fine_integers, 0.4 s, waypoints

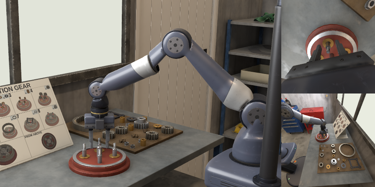R 574 251 56, 0 0 -100, -70 -72 0, 49. Base. Camera -532 1414 673, 60 -76 -25, -78 -62 2
57397,25124,5552,-29118,11793,-27,4860,0,0,0

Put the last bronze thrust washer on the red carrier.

57598,21221,11163,-29172,11673,-37,5238,0,6,2
